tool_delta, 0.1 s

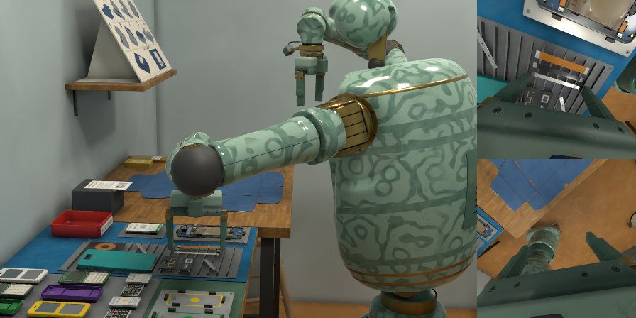R 204 255 1849, 0 100 0, 52 0 85, 110. L -90 518 1383, 0 100 0, 100 0 1, 105. Base. Camera 548, 0 23 97, 100 -1 0

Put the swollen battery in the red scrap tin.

R500500500 L519505495500500473460 B500500500
